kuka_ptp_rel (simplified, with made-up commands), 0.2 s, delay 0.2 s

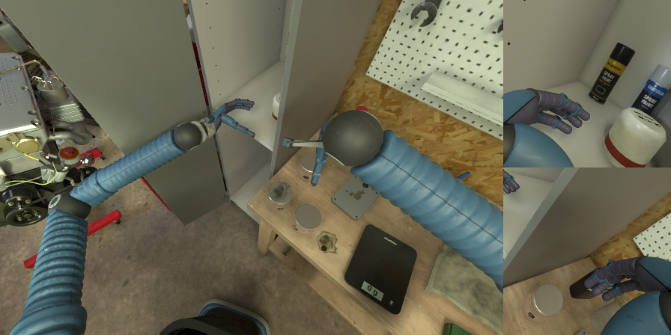R joints 117 42 -79 112 79 -95 68, 669 -123 1179, 0 0 -100, 100 0 0, 116, tips 15 -27 139, 23 111 142, 6 111 142, -11 111 137. L joints 68 48 -51 109 39 -40 112, 851 126 1055, 38 -88 -29, -92 -38 -6, 116, tips 15 27 139, 23 -110 142, 6 -111 142, -11 -111 138. Torso joints 261. Camera 309 -63 1677, 48 17 -86, 33 -95 0

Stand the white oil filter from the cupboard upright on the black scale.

R: PTP_REL {A1 0.12, A2 0.01, A3 0.07, A4 0.00, A5 0.07, A6 -0.09, A7 -0.01}
L: PTP_REL {A1 0.56, A2 -1.10, A3 -0.58, A4 -1.00, A5 -1.62, A6 0.21, A7 1.46}
L: GRIP(115.9)
SET_torso({t1 -0.9})
